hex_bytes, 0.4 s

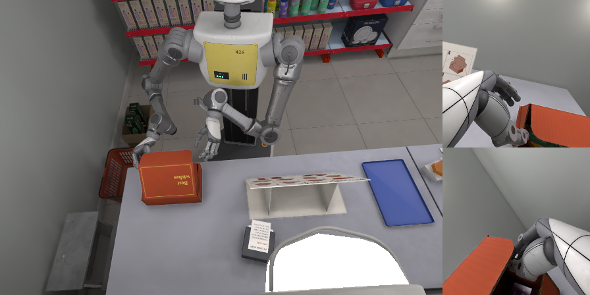R -419 960 490, 23 37 -90, -97 0 -24, 0, tips 18 44 133, 25 61 136, 6 58 135, -11 51 130. L -160 879 529, -60 69 -40, -46 11 88, 54, tips 13 -16 134, 25 -86 136, 7 -86 136, -11 -87 131. Base. Camera 1886, -6 85 52, 100 7 0

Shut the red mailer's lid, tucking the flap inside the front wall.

800800800800800800FFF80080080080080080080080080080080C800A6F7F28A26625D9A5B7A3800800800800800800800800800800800800800800800
